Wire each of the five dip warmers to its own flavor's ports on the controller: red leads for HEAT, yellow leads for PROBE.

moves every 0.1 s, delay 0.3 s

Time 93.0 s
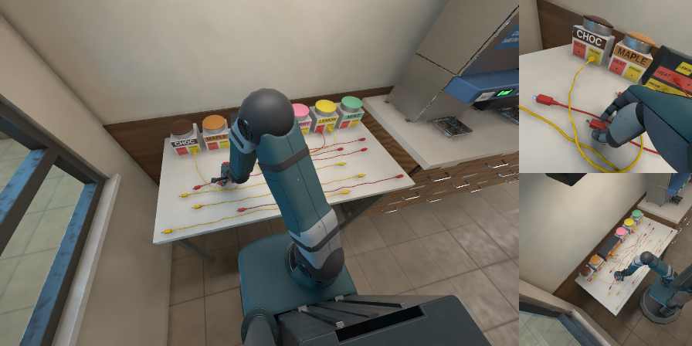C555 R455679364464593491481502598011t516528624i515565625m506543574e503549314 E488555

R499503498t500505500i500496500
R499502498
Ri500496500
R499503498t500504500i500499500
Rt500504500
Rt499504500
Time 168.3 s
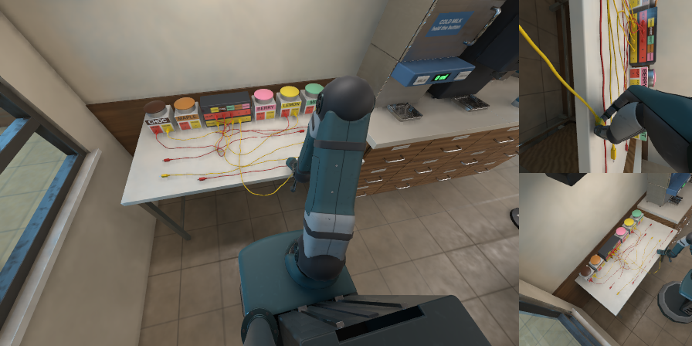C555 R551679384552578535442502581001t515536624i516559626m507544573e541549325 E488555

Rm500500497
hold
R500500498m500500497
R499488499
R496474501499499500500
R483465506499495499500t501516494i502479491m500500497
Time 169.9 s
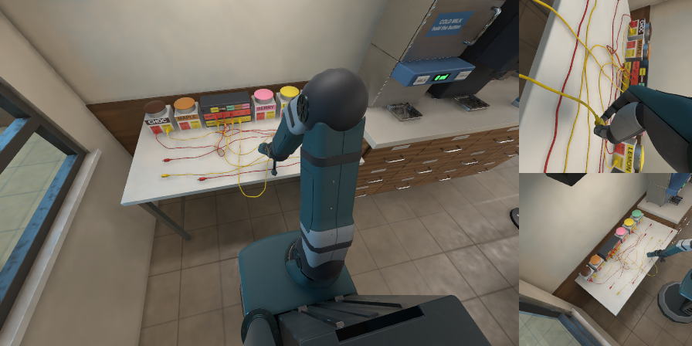C555 R513661393541578548417510555001t516536624i516559626m507545563e528539310 E488555

R440500493499486498500
R441501492499487498500
R441501491499487498500
R441501490499487498500
R441501489499487498500
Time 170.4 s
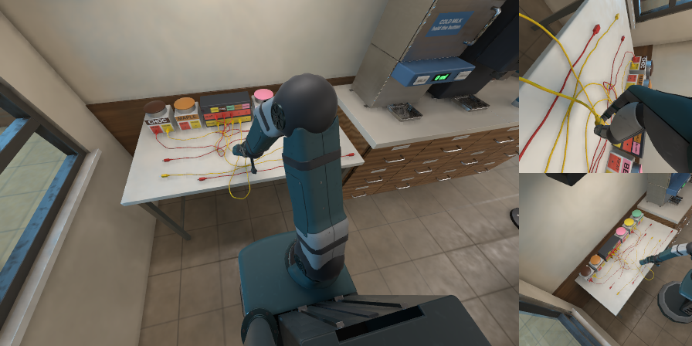C555 R482660392531577555406515532001t516536624i516559626m507545563e518541310 E488555

R441500487500487498500
R443500485500488498500
R444500482500488498500
R445500479500488498500
R447500474500488498500
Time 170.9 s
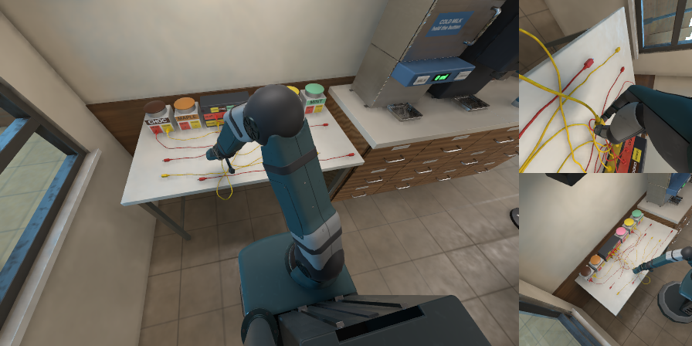C555 R452660387521577561402520509001t516536624i516559626m507545563e506545310 E488555

R451499470500488498500
R458499470500489498500
R466499473500491499500
R480500483t502521491i504476489
R492500493500498500500t502515495i503482493m500500499
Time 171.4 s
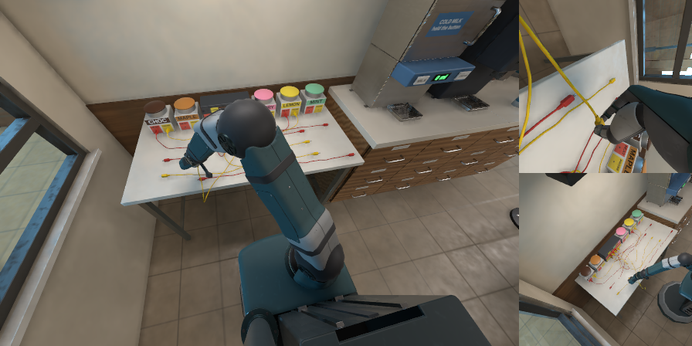C555 R425660375510576564404524487001t516536624i516559626m507545563e495550308 E488555

Rt501510497i501487495
Ri501487495
hold
Ri502487496 B502500500
B510500500
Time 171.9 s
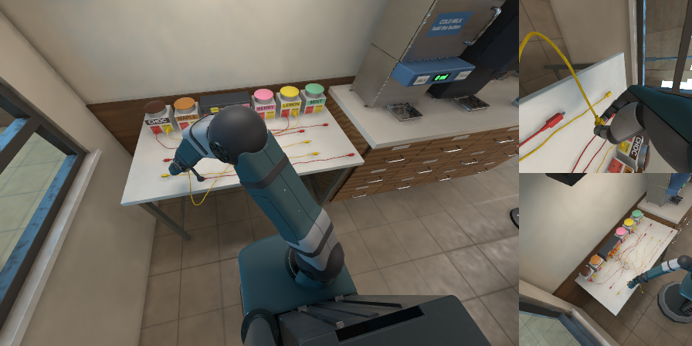C555 R417660370507576564405525481002t516535624i516559626m507545562e492551305 E488555

B522500500
B534500501
B545500502
B554500502
R500501501 B560500502
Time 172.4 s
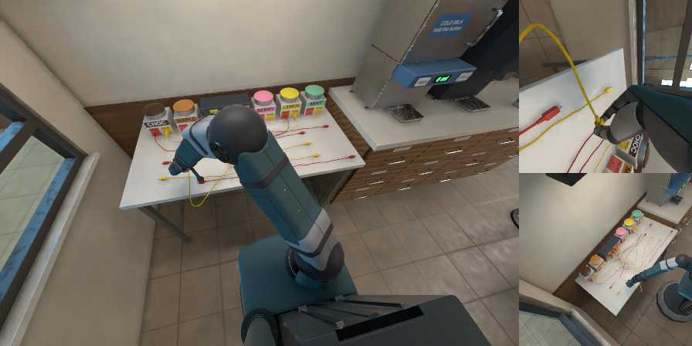C555 R417660370507576565405525481002t516535624i516559626m507545562e492551304 E488555

B564500501
B564500500
B561500500
B556500500
B549500500
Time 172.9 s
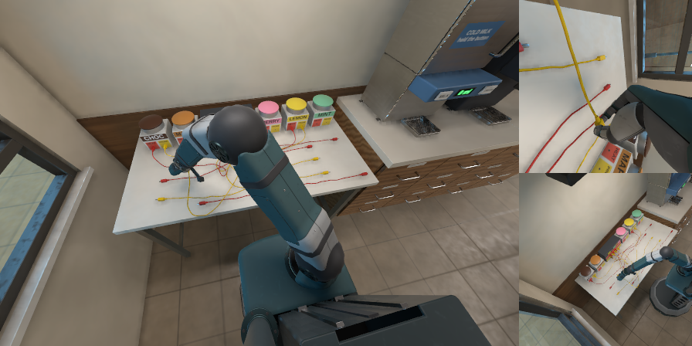C555 R417660370507576564405525481002t516535624i516559626m507545562e492551302 E488555

B539500499
B526500499
B514500500
hold
hold
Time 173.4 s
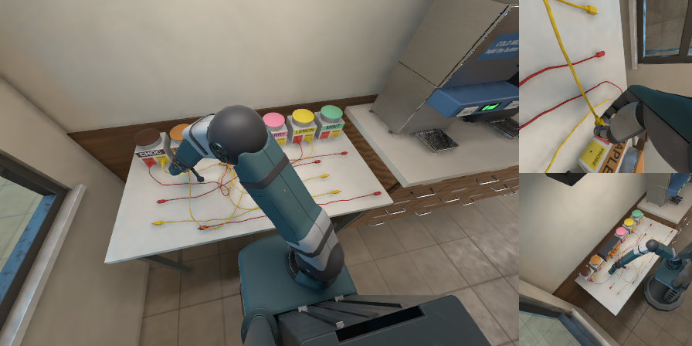C555 R417660369507576564405525481002t516535624i516559626m507545562e492551303 E488555

hold
hold
hold
hold
hold
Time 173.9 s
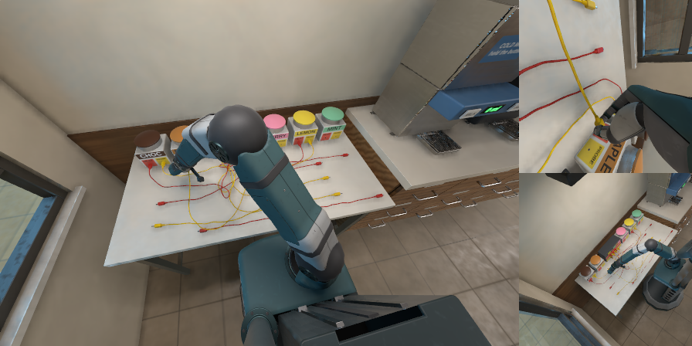C555 R417660370507576564405525481002t516535624i516559626m507545562e492551305 E488555

R500501501
R498507507500500499500
R497514514
R495521521501500498500
R494525525501500497500
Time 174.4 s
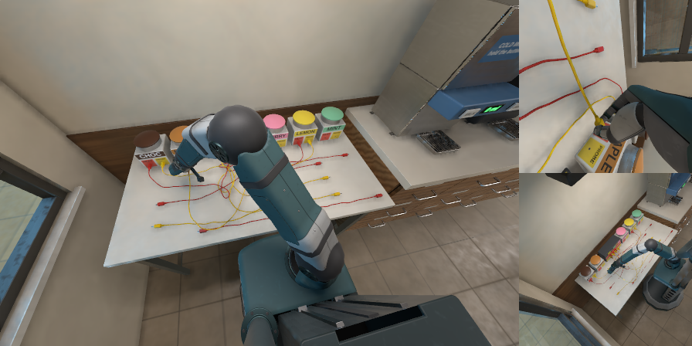C555 R417660370507576564405525481002t516535624i516559626m507545562e491551305 E488555

R494523523t501513496i502486495m500500501
R496519518500500498500t501515495i503483494
R498511511t501514495i503485494
R499505505t501511496i502487495
hold
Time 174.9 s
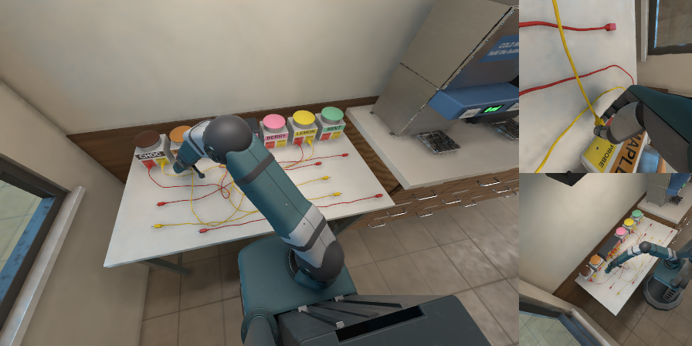C555 R415672381510575565406529481002t516535624i516559626m507545562e486561313 E488555

hold
hold
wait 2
R504500506500503502500
R509500512499506503500
R508501514499506503500
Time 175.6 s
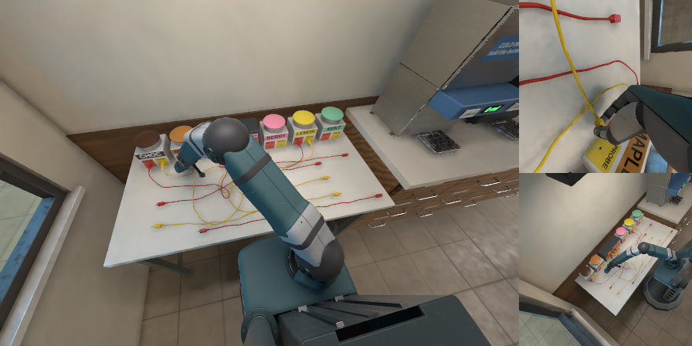C555 R414674384511575565406530481002t516535624i516558626m507545563e484564315 E488555

R505500514500504502500
R502500511
R500500508
R499499505
R499500503500500500500
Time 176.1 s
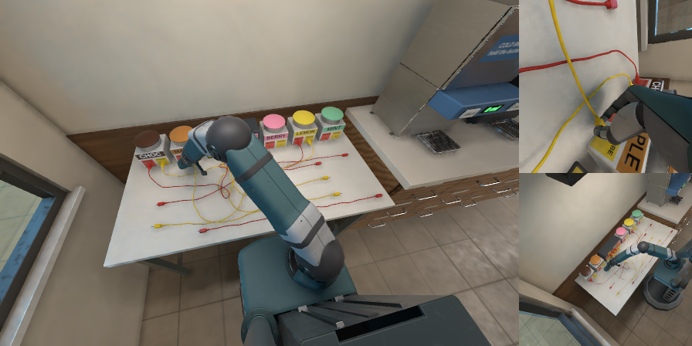C555 R417674389513576564404526488002t516535624i516558626m507545563e485565318 E488555

R500500502
hold
hold
hold
hold
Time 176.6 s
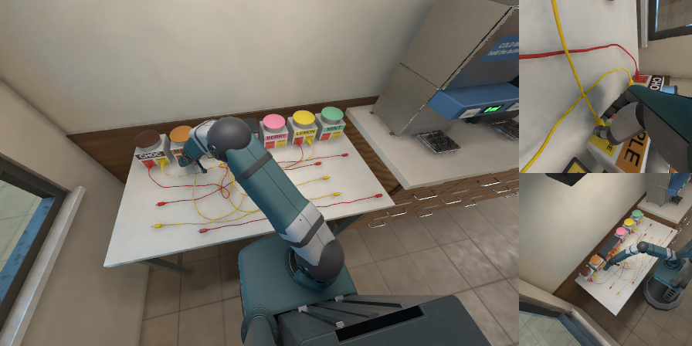C555 R417674391513576564404526489002t516535624i516558626m507545563e485567319 E488555

R500500503500497496500
R499500506500495493500
R499499507500495493500t500513496i502486495
R499499507500496495500t500516495i503484494
R500499507500497496500t500519494i503482493
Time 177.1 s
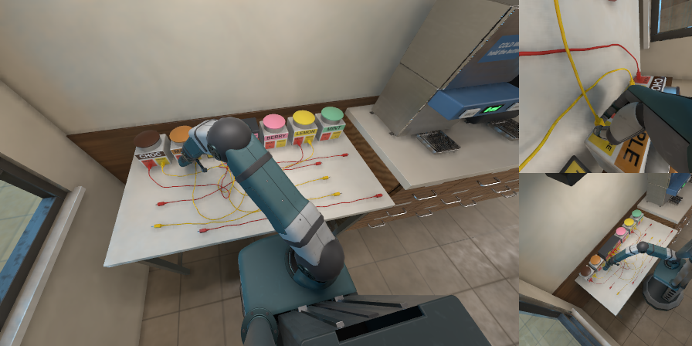C555 R417674392514575564406530486002t516534624i516558625m507545563e485567319 E488555

R500499507500498497500t501521493i504480492
R499499508500498497500t501523491i504477490
R500499508500498497500t501525489i504474488
R499500507t500524490
R499500508
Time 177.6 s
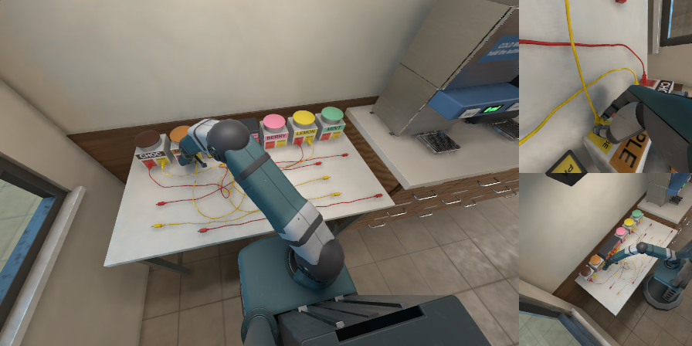C555 R416674395517575564410538480001t518535624i519558626m507545563e484569321 E488555

R499501508
hold
R500501506
hold
hold
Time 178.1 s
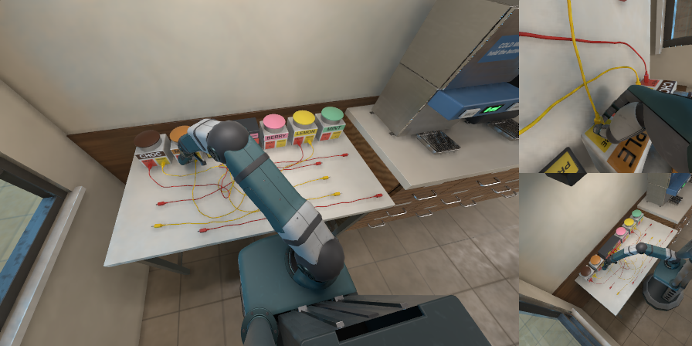C555 R416674396517575564411540478001t518536624i516558626m507545563e484571322 E488555

R501500503t500518493i504480492
R501500501t500506498i501493498
R501501500t500499500i499501500
R502501499t499497500i497503499
Rt500495500i499504499
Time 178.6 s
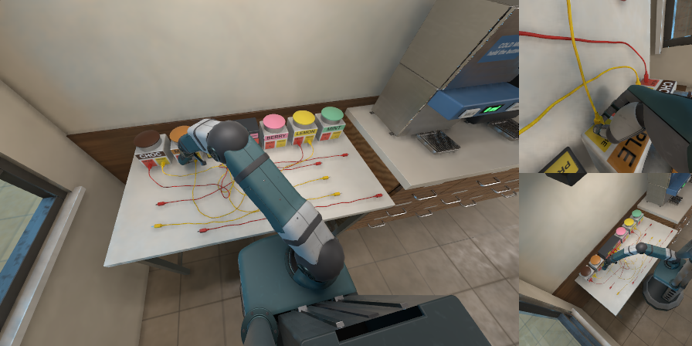C555 R416674396517574564411540478001t518536624i517559626m507545563e484571322 E488555

R500500499500500500500t499493500i499505499m500498503
R500500499t499495501m500499504
Ri500502500m499499508
R500498498t499499500
R497489490498502502500m500500503
